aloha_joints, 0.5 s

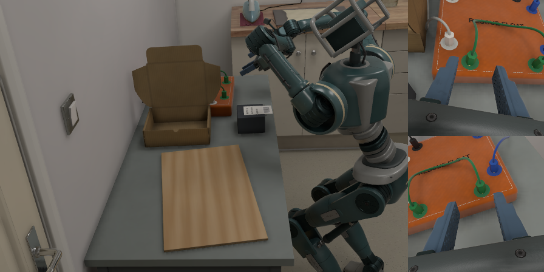R joints 125 50 -112 110 -105 40 47, 572 -138 1004, 75 38 -54, 45 -89 -1, 42. L joints 133 2 -114 101 -102 89 118, 502 19 987, 77 35 -54, 41 -91 0, 42. Torso joints 230. Base. Camera -611 1536 1730, 59 -65 -49, -76 -64 -7
[2.317, 0.029, -1.990, 1.768, -1.789, 1.554, 2.062, 0.39, 2.179, 0.868, -1.961, 1.915, -1.838, 0.702, 0.817, 0.39, 0.230, 0.000, 0.000, 0.000]

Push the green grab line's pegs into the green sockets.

[2.323, 0.029, -1.984, 1.767, -1.782, 1.560, 2.058, 0.39, 2.187, 0.875, -1.955, 1.917, -1.818, 0.712, 0.801, 0.39, 0.230, 0.000, 0.000, 0.000]
